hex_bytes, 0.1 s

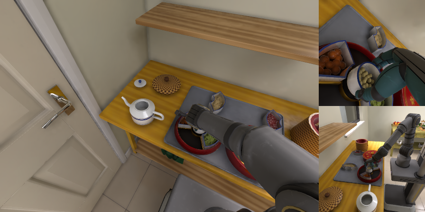R 183 547 331, 0 100 0, 69 0 72, 52, tips 13 8 105, 17 73 105, 3 73 105. Base. Camera 1439, 0 78 62, 100 0 0

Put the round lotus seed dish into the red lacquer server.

80280183B8008008008A7800800800800800800800800800800800800
